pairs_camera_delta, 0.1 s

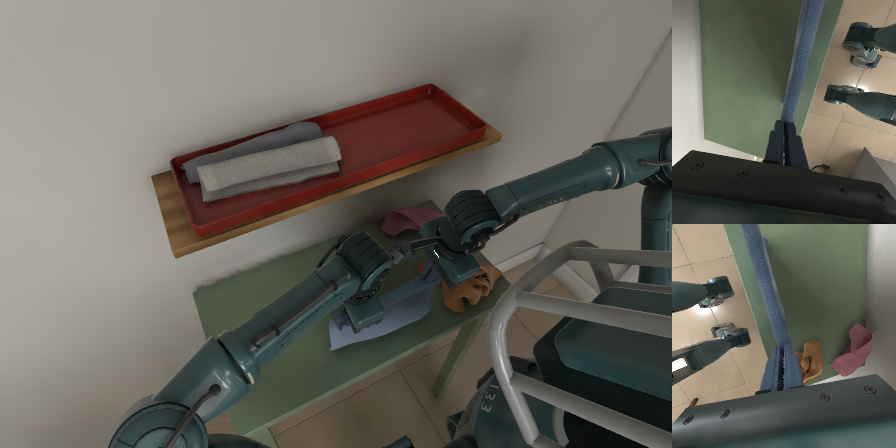R 180 97 750, -8 53 85, -43 -78 44, 4. L 21 157 698, -7 52 85, 43 79 -44, 4. Base. Camera 836, -1 -67 -75

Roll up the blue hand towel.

R: position x=+2 y=-10 z=-16 rotation rx=+0.7 ry=-0.3 rz=-0.3 grip=+1 | L: position x=+2 y=-9 z=-17 rotation rx=+0.4 ry=-0.3 rz=+0.2 grip=+1
